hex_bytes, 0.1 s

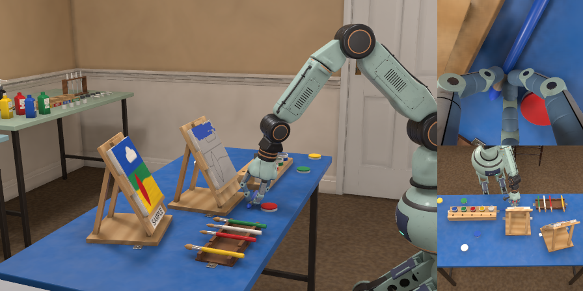R 106 589 1558, -24 97 9, 91 26 -32, 4, tips 0 -17 146, 6 2 146, -6 4 146. Base. Camera 608, 0 25 97, 100 1 0

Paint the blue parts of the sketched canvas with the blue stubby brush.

7F581080080180D830FFF800800800800800800800800800800800800
